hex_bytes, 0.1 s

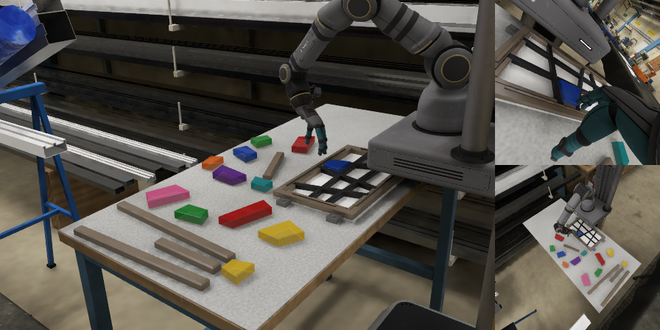R 168 515 1328, 1 100 0, 38 0 -93, 78, tips 13 -6 105, 17 85 105, 3 84 105. Base. Camera 575, -2 39 92, 100 4 0

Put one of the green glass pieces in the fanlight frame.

7556FF7FE7FD800A0307A800800800800800800800800800800800800
